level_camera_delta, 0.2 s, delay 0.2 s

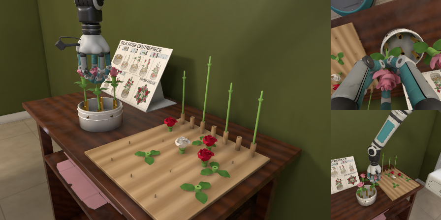R -231 223 815, 1 100 0, 44 0 90, 8, tips 0 -8 143, 6 -6 142, 11 1 143, -9 14 146, -7 -5 144. Base. Camera 418, 1 37 93, 100 -3 0

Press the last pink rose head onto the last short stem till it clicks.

R502521499500500500504t501515490i480510483m474493485r519469472l523515479 B500500500
